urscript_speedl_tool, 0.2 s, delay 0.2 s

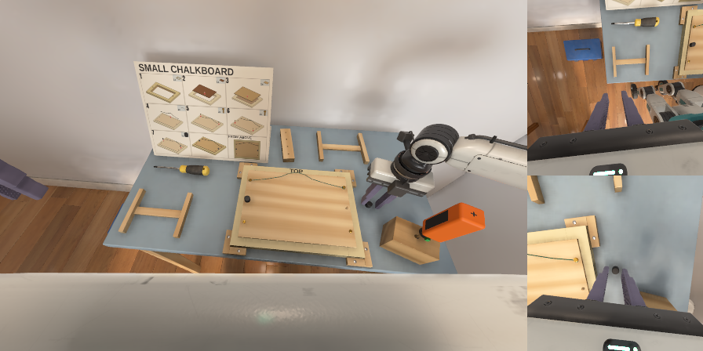R 327 542 258, 0 100 0, 94 0 -34, 30. L -409 294 161, 0 100 0, 100 0 0, 31. Base. Head 0 57. Camera 570, 0 84 55, 100 0 0

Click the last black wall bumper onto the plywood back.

speedl(in_tool([0.003, -0.001, 0.022, 0.00, 0.00, 0.00]), a=5) # right
rq_move(196) # right
speedl(in_tool([0.000, 0.000, 0.000, 0.00, 0.00, 0.00]), a=5) # left
rq_move(194) # left
set_base([0.000, 0.000, 0.00])
set_head([0.00, 0.00])
